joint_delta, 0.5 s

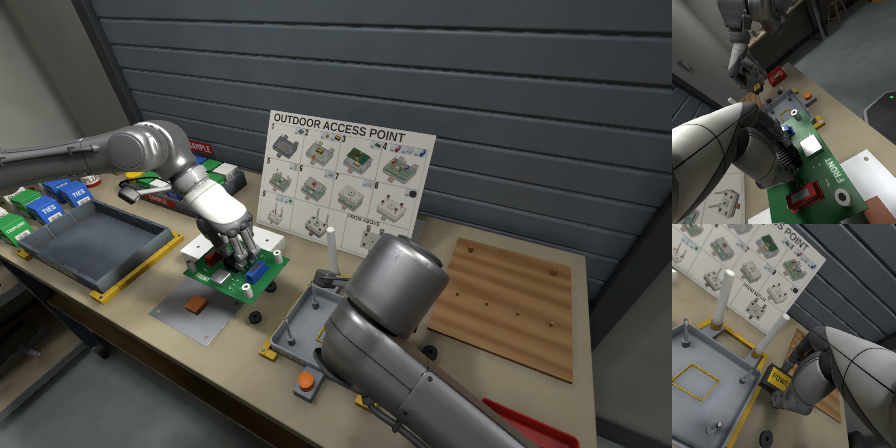R joints 35 53 -40 132 30 -96 71, 584 -248 124, 2 0 -100, 99 -14 2, 18, tips 15 26 134, 16 72 135, 7 49 68, -11 47 60. L joints 69 50 -62 103 105 -63 -38, 605 74 135, 0 1 -100, 15 99 0, 25, tips 15 -29 134, 26 -70 135, 7 -70 135, -11 -47 60. Torso joints 744. Base. Camera 262 -271 573, 71 28 -64, 32 -95 -6

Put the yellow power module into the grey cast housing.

R576363402484443388580485t501523494i504479494m500500500r500500500 L500501500502499500502485t499478493i498511496m499511495r500500500 B500500500
